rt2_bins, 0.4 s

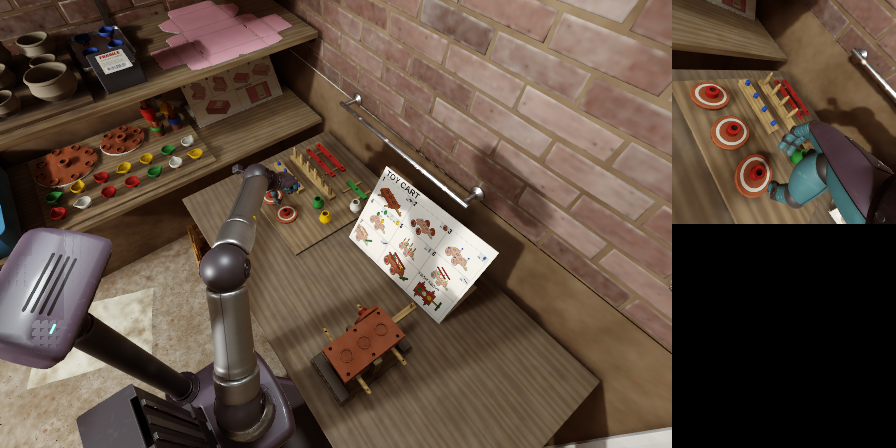R 483 509 926, 0 0 -100, 89 46 0, 47, tips 15 16 124, 24 78 125, 6 78 125, -10 40 66, -22 39 60. Base. Camera 164 -252 1865, 34 48 -81, 81 -59 -1

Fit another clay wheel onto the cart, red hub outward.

0 128 128 80 128 129 105 130 128 128 128 128 128 128 128 128 128 128 128 128 128 128 128 128 128 128
